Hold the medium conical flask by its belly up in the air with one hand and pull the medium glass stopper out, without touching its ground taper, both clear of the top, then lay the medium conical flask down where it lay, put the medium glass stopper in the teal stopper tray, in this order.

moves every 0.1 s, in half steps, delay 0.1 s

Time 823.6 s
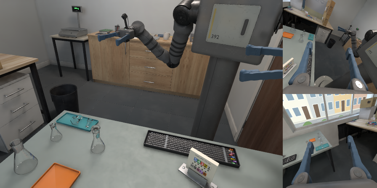C529 R456542475440514421420499560124e559585537 L575530366418519554548472583124e680574366

hold
R501504493503498500500 L490506499498498499500
R501508480507494498496 L477516499498496499495
R501518459515488497500 L451536495494492498500
R499526436524482494496 L427556493493490496495
R499536418532478493500 L406572491490486494500
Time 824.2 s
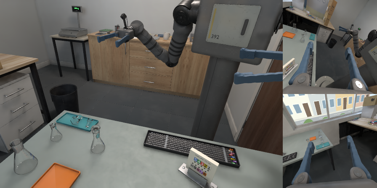C529 R456544471444519419418497557116e557585538 L570534366417521551545473585115e678574366

R501540406536474491496 L391582489488482492496
R502542402538472493500 L387586488488480492500e439524513
R503542400539472491497 L384588488487480491496e433526517
R503542400539470491500 L384588488487480491500
R502542402539470491496 L384588488487480491496
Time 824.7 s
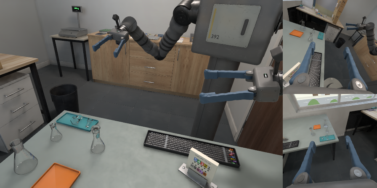C529 R456552451461543418408489538109e536575547 L547551363413529539534478592106e668579368

R502542402538470493500e353420488 L384588488487480491500
R502542402539472491497e353414472 L383588487485480493496
R502542402539472491500 L384588488487480491500
R502540402539472491496 L384588488488480492495
R501540409538472493500 L390582488488480492500
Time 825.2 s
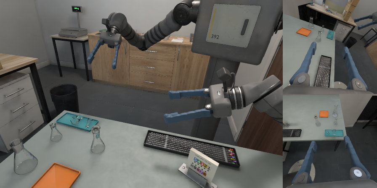C529 R456561430482567428402488514098e504558545 L522569361410537524520485597094e652582372

R499536418534474494500e393412422 L398578490488482492500e421512540
R497532426531478495496e417450406 L406572491488484492496
R498532425529478493500e435484382 L406572491490484494500
R501532419529476493497e444496365 L404574489490482494496
R502532415532474493500e452494356 L401576490488482492500
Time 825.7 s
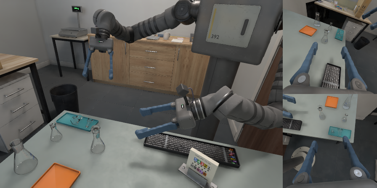C529 R456569413497583445400492494091e482542527 L501585359410543511509492599085e635584379

R502532415532474493500 L400576491488482492500
R501526428528478495500 L413564491490484494500
R503520444521484497500 L433552493491488495500
R502510467514490499500 L460530495494492498500
L481516497
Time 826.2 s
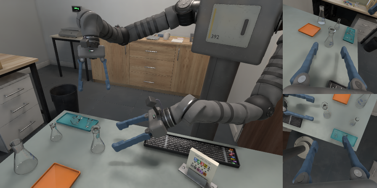C529 R457575397508593464403500477091e474540499 L483599357412547499498499600085e618581387

hold
hold
hold
hold
L487506500500500500496
L472516499500500500490
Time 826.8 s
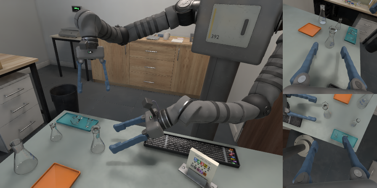C529 R457576396509593466403500476091e473539495 L481600357412547497497500600085e616581388

L448526500e457472492
L435534500500500500488e446458480
L434536497e443454480
L444536497e448456484
L460530498e461466490
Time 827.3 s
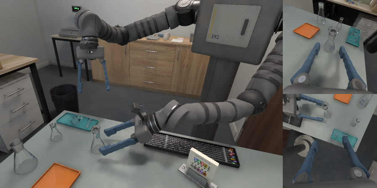C529 R457576396509593466403500476091e473539495 L471605357412547498497500600072e608575386

L473522498e474474491
L486514498e485484493
hold
hold
L500500500500498500460
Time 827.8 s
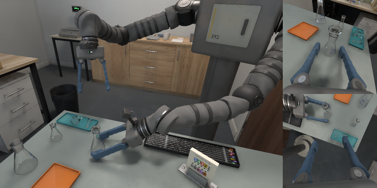C529 R457576396509593466403500476091e473539495 L465610356412547497497500600072e602570384

L500500500500500500460
L500500500500500500460
hold
L500500500500500500460
L500502500500500500460
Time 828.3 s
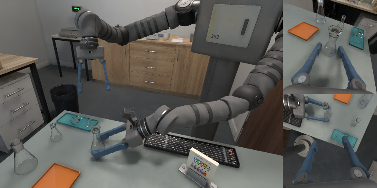C529 R457576396509593465403500476091e473539495 L465610356412547497497500600049e602570384

L500500500500500500490
L500498500500500500490
R500500497500502500495 L500494500500500500490
R503496487500506500500 L500484500
R509490471502512501485 L500472500
R518480447504520501500 L500454500500502500500
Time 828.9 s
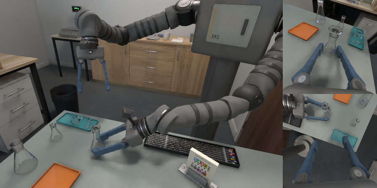C529 R457576396508593465403500477089e473539495 L465609356412547497497500600048e602570384

R525470424507530501489e495474422 L497436500500504500500
R532462407510538501500e491452406 L496426499500512500500
R534460398510542501491e492434396 L494426500500518500500
R533460399510542501500e497430395 L494440500500520500500
R531462408507538501496e503430400 L496456502500516500500
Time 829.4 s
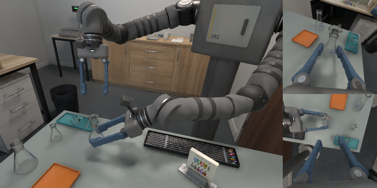C529 R462570380501595469400501498056e472533479 L465597356412547501501500600048e603567379

R525470427507530501500e508440420 L496476502
R518478447504522501500e507452443
R509488471e503470469
R503494487500506500500
hold
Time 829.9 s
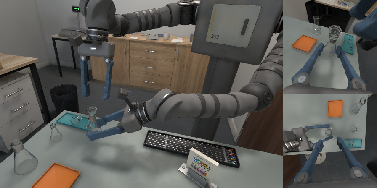C529 R467564365495597475402500519052e473521463 L464591357412547507509500600048e602564376

hold
hold
hold
R496506489
R495514478499502502500
R493524462
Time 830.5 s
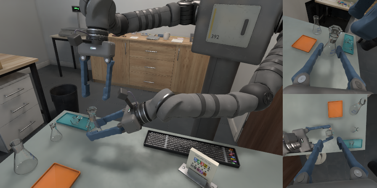C529 R467564365495597475402500520052e473521462 L464591357412547507508500600048e602564376

R492530457499502502500
R494530464497502500500
R495526478
R498516490
R498508496499500502500
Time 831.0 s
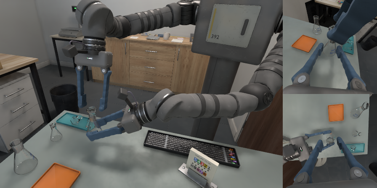C529 R466570357494596474402500521052e476523456 L464591357412547507508500600048e602564376

hold
R500502500500500500460
R500500500500500500460
R500500500500500500460
hold
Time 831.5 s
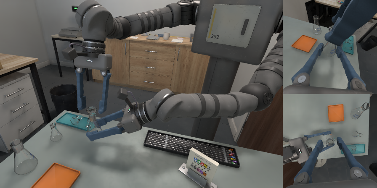C529 R465571357494596473402500521052e476523456 L464591357412547507508500600048e602564376

R500500500500500500460
R500500500500500500469
R500498500
R500492500
R500484500
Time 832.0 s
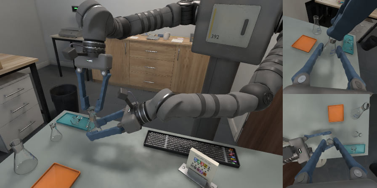C529 R465570357494596473402500521026e476523456 L464591357412547507508500600048e602564376

R500468500
R499458502
R499452502
R502456501
R500470500
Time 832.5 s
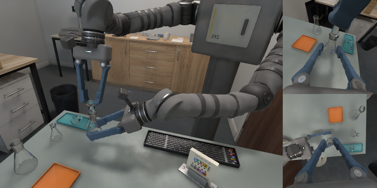C529 R465563357494596473402500521026e476520456 L464591357412547507508500600048e602564376

hold
hold
hold
hold
R488502511500506500500 L503514500500496500500
R474506525500512500500 L503530500500490500500
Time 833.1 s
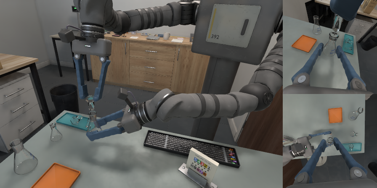C529 R465561357494596473402500521026e476517455 L464591356412547507508500600048e602564376

R449514548500522500500 L506552500500484500500
R429520565500530500500 L506568500500480500500
R413524581501538498500 L506576500500484500500
R405524587501542498500 L504572501500490500500
R399524590501544498500 L503558500
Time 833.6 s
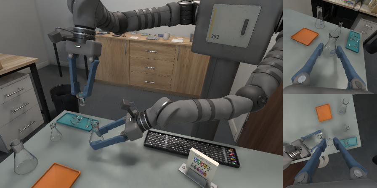C529 R453564369489596475408500540026e472519464 L465603356412547498498500600048e603568381

R400528593502546501500 L500540500500498500500
R398532595502546501500 L500522500
R401536592502544501500
R407554584501540498500
R421572572500534500500
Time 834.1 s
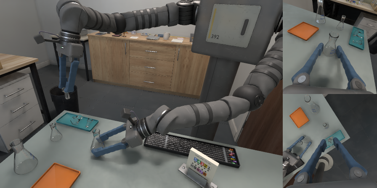C529 R431570388482596481426500567026e469521478 L465610356412547497497500600048e602569383

R446594551502524501500
R470602529502514501500
R488590511
R497568503 L500502500500500500524
R500538500499500502500
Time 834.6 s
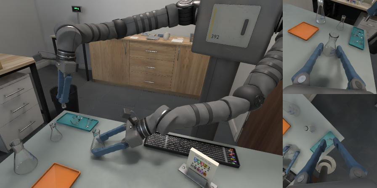C529 R422589397480597484436500577026e470528483 L465610356412547497497500600048e602569383

hold
hold
hold
hold
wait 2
R500514500 L514492499
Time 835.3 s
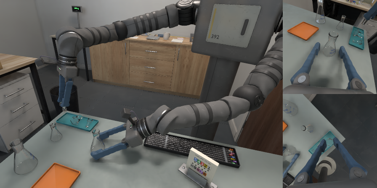C529 R422592397480597484436500577026e471531483 L465610357412547497497500600072e602569384

R500528500 L531480500500500500503
R503546500 L561458502
R502550501 L581440503500500500513
R500546500 L591424504e591542480
R500532500 L585416504500500500516
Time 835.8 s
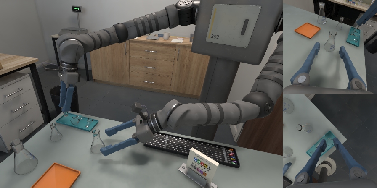C529 R422600397480597484436500577026e472533482 L476603357412547496496500600083e612575381

R500518500 L566424503
R500508500500500500515 L546442502
L526466501
R500500500
hold
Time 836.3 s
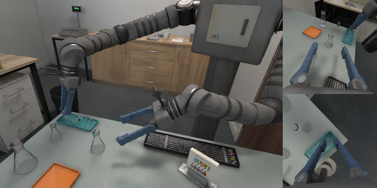C529 R422603397480597484436500577028e473535482 L487590357412547496496500600090e624579378

hold
hold
R500498500
R500486500
R500468500500500500518
R503440503
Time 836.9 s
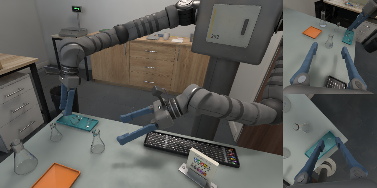C529 R422602397480597484436500577041e472535482 L487590357412547496496500600090e624579377

R506418505500500500540
R511402509500500500540
R514402512500500500540
R512418510500500500540
R509442508501500498524
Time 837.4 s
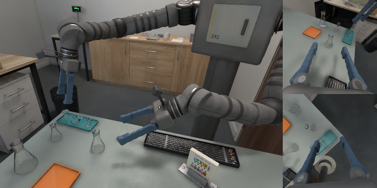C529 R424584398479596483436500577081e470528486 L487590357412547497496500600090e624579377

R505468504
hold
hold
hold
hold
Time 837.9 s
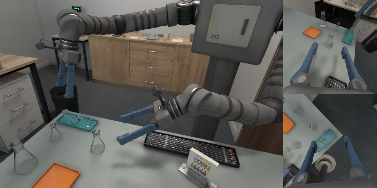C529 R425578399480597484436500577100e469524487 L487590357412547497496500600090e624579377

hold
hold
hold
hold
hold
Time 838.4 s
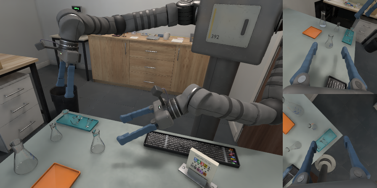C529 R425578399480597484436500577100e469524487 L487590357412547497496500600090e624579377

hold
hold
hold
hold
hold
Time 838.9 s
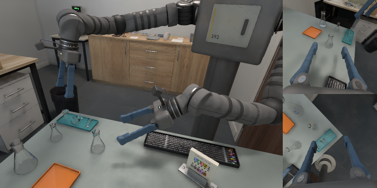C529 R425578399480597484436500577100e469524487 L487590357412547497496500600090e624579377

done
